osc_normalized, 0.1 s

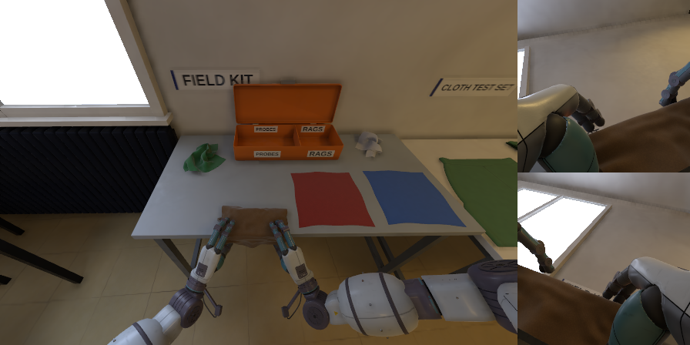R 518 -65 786, 88 41 -23, 20 11 97, 99, tips 21 -1 153, 30 118 155, 6 117 154. L 520 110 793, 88 -42 -21, -19 8 -98, 103, tips 22 3 154, 30 -120 155, 6 -122 155. Base. Head 0 45. Camera 196 0 1447, 71 0 -71, 0 -100 0

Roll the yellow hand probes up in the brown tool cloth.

[-0.009, -0.006, 0.008, 0.000, 0.000, 0.000, -0.54, 0.000, 0.006, 0.000, 0.000, 0.000, 0.000, 0.000, -0.010, 0.000, -0.013, 0.000, 0.008, 0.000, 0.000, 0.000, -0.63, 0.000, 0.000, 0.000, 0.000, 0.000, 0.000, 0.000, 0.022, -0.006, 0.000, 0.000, 0.000, 0.000, 0.000]
